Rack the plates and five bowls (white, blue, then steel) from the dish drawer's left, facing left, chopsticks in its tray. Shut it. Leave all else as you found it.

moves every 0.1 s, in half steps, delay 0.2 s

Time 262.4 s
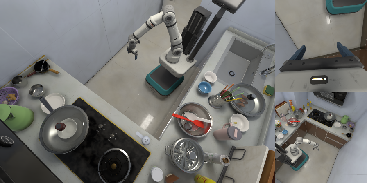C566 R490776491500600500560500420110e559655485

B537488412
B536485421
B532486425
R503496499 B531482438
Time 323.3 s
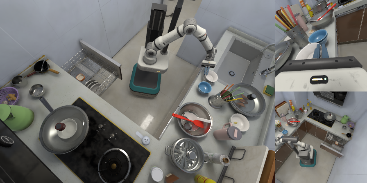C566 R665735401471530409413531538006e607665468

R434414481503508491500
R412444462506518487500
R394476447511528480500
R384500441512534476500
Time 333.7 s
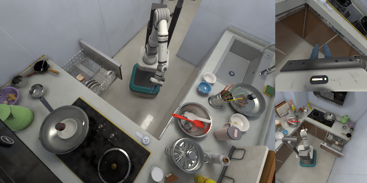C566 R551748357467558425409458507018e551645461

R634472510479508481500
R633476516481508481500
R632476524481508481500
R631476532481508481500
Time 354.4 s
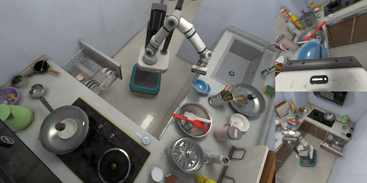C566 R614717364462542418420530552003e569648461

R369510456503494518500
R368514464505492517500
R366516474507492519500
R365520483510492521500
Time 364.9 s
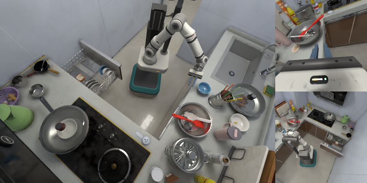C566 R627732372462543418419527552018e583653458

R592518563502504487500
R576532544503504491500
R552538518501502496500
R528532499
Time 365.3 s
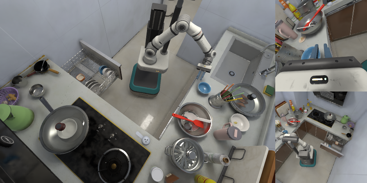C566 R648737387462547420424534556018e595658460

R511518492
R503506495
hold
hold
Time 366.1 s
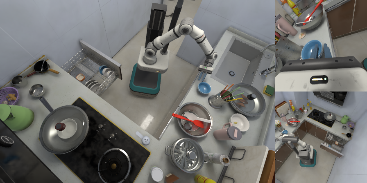C566 R650742383462547420424534556018e599662458

R494528475
R499524482
R501514492
hold
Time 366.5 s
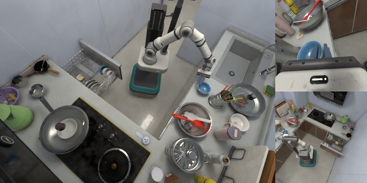C566 R648748378462547420424534556018e601664454

hold
R500498500500500500482
R500500500
hold
hold
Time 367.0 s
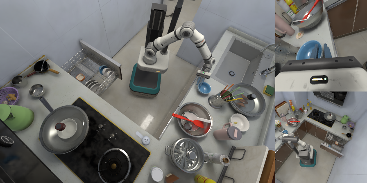C566 R648748377462547420424534556018e602664454

hold
hold
hold
hold
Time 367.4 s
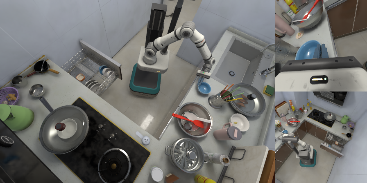C566 R648749377462547420424534556004e602664454

R498480500
R496458501
R485432505
R470414505
R453406498
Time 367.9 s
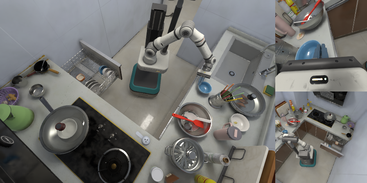C566 R647743377462547420424534556004e597661456

R437412486498500502500
R415436466499500506500
R398460448498498511500
R388482438498498513500
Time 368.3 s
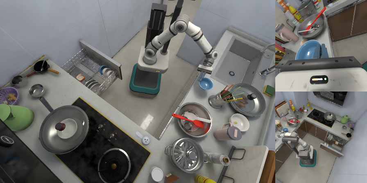C566 R636724376462547420423533555004e582652459

R384494439500498514500
R379502444502498514500
R376504450502498514500
R373506459505496515500
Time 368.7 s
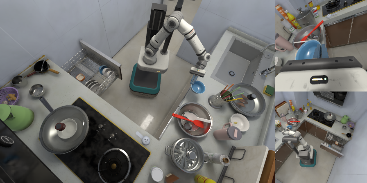C566 R612721363459543420420525554004e569648459

R370510465507496517500
R368512474507496517500
R369516482509494517500
R368518490511494516500
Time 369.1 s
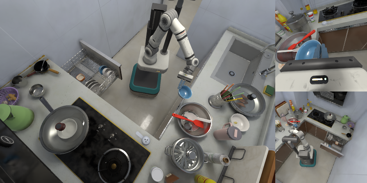C566 R584723354456542420416513553004e559646461

R367520496511494516500
R369524504513492518500
R370528510517492517500
R371530518519492517500
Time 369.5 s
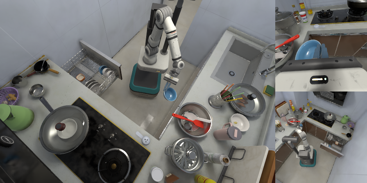C566 R555727352455543422413498549004e550644467

R372532524521490517500
R374534532525488516500
R374538536527488516500
R377538539529488515500
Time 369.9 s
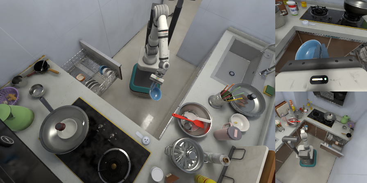C566 R524735358455550426411477539004e546644472

R378538543531486515500
R378534547531486513500
R377534550532486511500
R377530550532486509500
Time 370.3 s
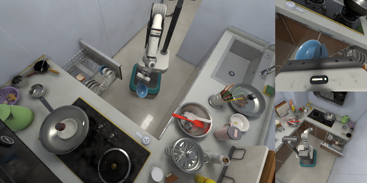C566 R501742366457560433410463524004e544644472

R377528551532486509500
R378526555532486507500
R378524559531486505500
R377522564529488505500
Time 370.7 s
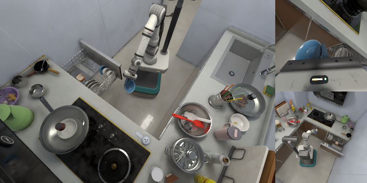C566 R472748378460574445412453502004e538644467

R378520568529490503500
R382518571527492502500
R385518574527492502500
R388514578527492502500
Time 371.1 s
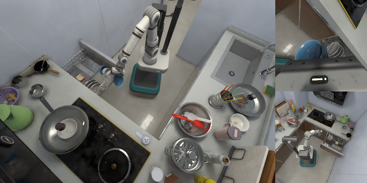C566 R449752391463582457413453486004e526647463

R388514582527494502500
R393512585524494500500
R395512589524494500500
R398512594524496500500
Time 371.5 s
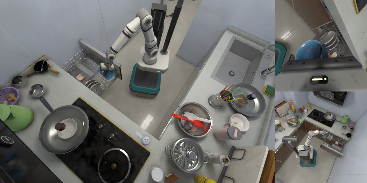C566 R423756411465589472414457471004e513651461

R403512598522496500500
R407514599522498498500
R412518600522498498500
R420528599520498499500
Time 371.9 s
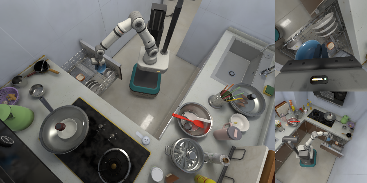C566 R402758432467593486415464461004e499656463

R429540595518500497500
R441556583516500497500
R453570571512500500500
R469580554508500501500
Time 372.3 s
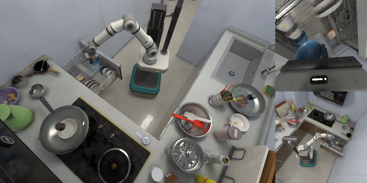C566 R389765451469595497415471457004e485664467

R480582536
R489566520502500500500
R496544511
R499522504
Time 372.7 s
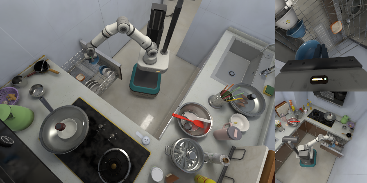C566 R383782461469595501415473455004e476672469

hold
hold
hold
R500498500502500500500
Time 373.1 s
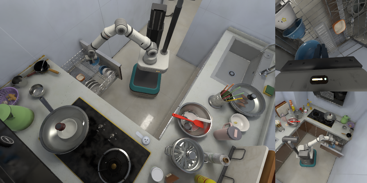C566 R382786462469595502415473455004e475674469

R500500500
R502516502500498502500
R505534503499498504500
R509550503499498504500
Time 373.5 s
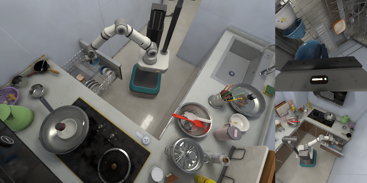C566 R383788462469595502415473454004e474674469

R511560502499496504500
R510560500499496504500
R512556500
R511548496
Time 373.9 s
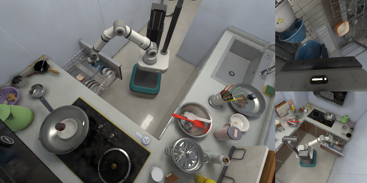C566 R384800463466594499417470453004e470678470

R511542494
R509534494
R509530494
R507528495
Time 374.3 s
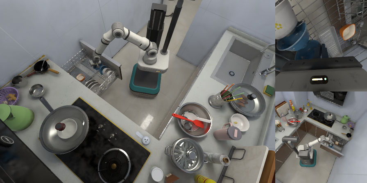C566 R387810461465594499417469453004e467683468

R506524497
R504514497
R502508500498500500510
R500504500498502500509
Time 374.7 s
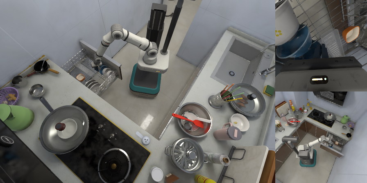C566 R388814461465594500418469452004e465685467

hold
hold
hold
hold
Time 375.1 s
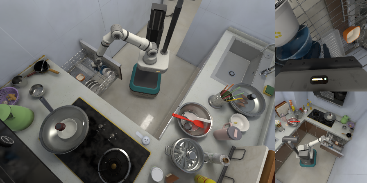C566 R388815461465594499417469453013e465685468

hold
R508482499
R516464497
R521436494
